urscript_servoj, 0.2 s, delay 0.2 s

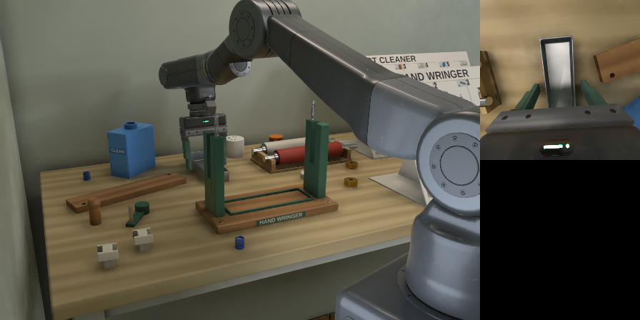R joints 3 80 22 2 88 11, 777 -99 845, -17 5 -99, 26 97 0, 82. Torso joints 482. Base. Camera -160 549 1230, 74 -60 -32, -63 -78 0
servoj([0.0586, 1.3879, 0.3819, 0.0355, 1.5376, 0.2000])
rq_move(65)
set_torso([0.482])
set_base([0.000, 0.000, 0.0000])

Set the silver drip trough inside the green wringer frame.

servoj([0.0588, 1.3933, 0.3780, 0.0358, 1.5391, 0.1997])
rq_move(219)
set_base([0.000, 0.000, 0.0001])
